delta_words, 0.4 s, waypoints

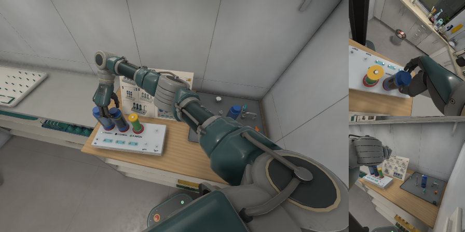R -288 524 385, 0 100 0, -34 0 -94, 44, tips 15 17 124, 24 77 125, 6 76 126, -10 40 66, -21 39 60. Base. Head -27 56. Camera 737, 0 83 56, 100 0 0

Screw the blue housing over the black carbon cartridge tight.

R right 1 cw 2 close 24t501512499i499493499m500492498r500500497l500500498 B500500500 E500500
